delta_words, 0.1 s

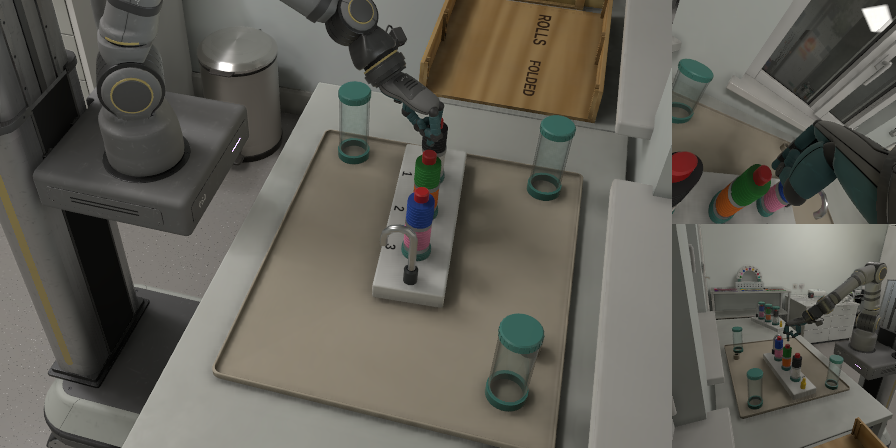R 141 782 976, 20 98 -9, 68 -20 -70, 0, tips 18 37 68, 14 40 105, 5 36 63. Base. Camera 969, 0 70 71, 100 0 0

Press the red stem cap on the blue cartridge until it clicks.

R right 1 tipaway 0t500500500i500500500m500500500 B500500500
